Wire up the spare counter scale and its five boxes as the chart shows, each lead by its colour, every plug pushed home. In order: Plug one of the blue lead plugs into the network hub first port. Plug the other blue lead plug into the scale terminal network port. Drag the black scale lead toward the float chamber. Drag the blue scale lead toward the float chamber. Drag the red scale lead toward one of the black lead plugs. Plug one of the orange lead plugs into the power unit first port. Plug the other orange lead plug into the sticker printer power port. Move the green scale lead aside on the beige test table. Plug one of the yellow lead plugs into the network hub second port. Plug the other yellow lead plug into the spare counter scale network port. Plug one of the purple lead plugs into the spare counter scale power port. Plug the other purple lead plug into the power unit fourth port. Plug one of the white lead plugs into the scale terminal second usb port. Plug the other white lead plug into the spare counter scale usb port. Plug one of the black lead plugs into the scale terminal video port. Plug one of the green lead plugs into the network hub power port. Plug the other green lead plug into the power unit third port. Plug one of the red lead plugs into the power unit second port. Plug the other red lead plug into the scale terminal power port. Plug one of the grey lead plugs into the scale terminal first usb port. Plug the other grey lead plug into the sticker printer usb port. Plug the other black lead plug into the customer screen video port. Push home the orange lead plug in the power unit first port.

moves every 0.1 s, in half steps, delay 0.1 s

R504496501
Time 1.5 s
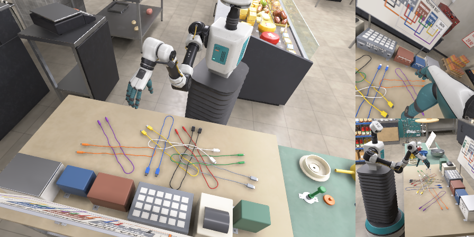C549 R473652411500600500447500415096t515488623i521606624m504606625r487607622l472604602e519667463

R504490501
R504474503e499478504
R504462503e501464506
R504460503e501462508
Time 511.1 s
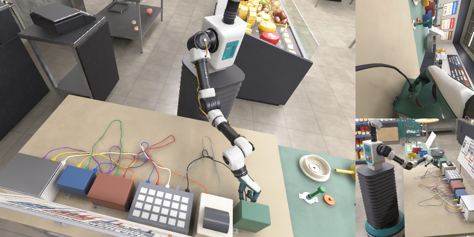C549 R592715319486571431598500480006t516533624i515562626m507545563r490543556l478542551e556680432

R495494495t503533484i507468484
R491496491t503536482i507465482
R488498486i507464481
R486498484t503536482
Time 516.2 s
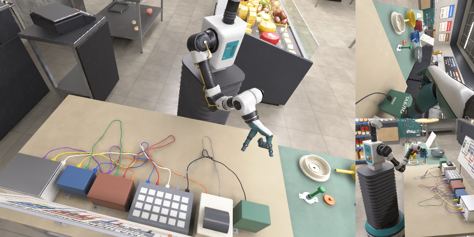C549 R599673359486571431598500480072t515488623i515606624m506543574r490540566l479539560e570689451

B487484500
B481477501
B476471501
B472467500
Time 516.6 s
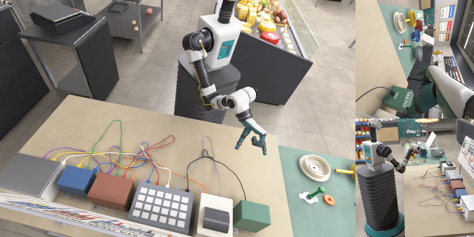C549 R590673361486571431598500480072t515488623i515606624m506543574r490540566l479539560e563690453

B470465500
B471465501
B473468501
B477473500
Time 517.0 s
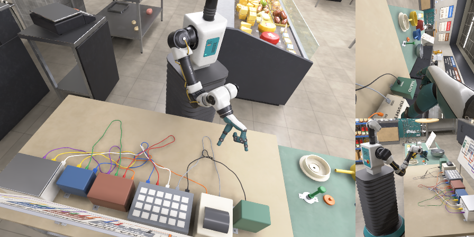C549 R571673365487571431598499480072t515488623i515606624m506543574r490540566l479539560e545689456

B482479500
B489487500
hold
hold
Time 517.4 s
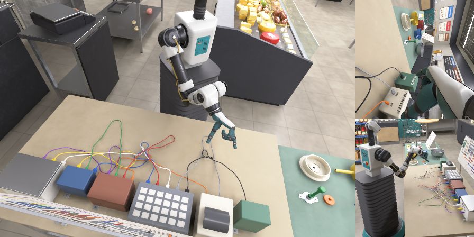C549 R561673367487571431598499480072t515488623i515606624m506543574r490540566l479539560e534689459

hold
hold
hold
hold
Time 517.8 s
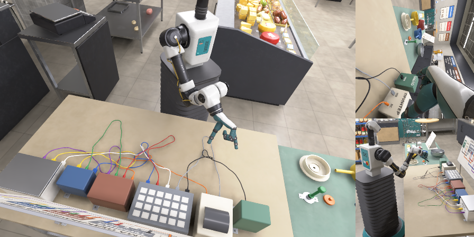C549 R562673367486571431598500480072t515488623i515606624m506543574r490540566l479539560e533689459

hold
hold
hold
hold
